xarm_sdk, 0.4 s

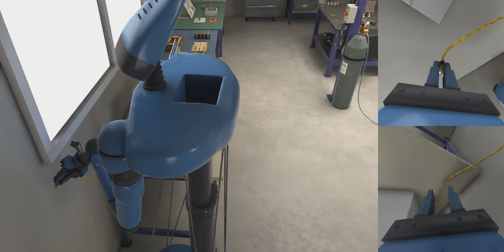R 421 -403 126, 21 -25 -95, 76 65 0, 34. L 452 103 378, 73 29 -62, -47 -46 -76, 15. Base. Camera -282 869 1269, 18 -79 -58, -98 -20 -4
right.set_servo_cartesian([421.1, -403.1, 125.9, -179.9, 19.0, 130.3])
right.set_gripper_position(309)
left.set_servo_cartesian([451.8, 102.7, 377.7, -129.4, -11.3, -59.0])
left.set_gripper_position(135)
base.move(0.0, 0.0, 0.0)

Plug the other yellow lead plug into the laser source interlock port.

right.set_servo_cartesian([459.6, -499.0, 128.0, -179.6, 22.0, 109.2])
left.set_servo_cartesian([462.3, 105.7, 439.6, -120.4, 6.8, -63.9])
left.set_gripper_position(2)
base.move(0.1, -0.1, 0.0)
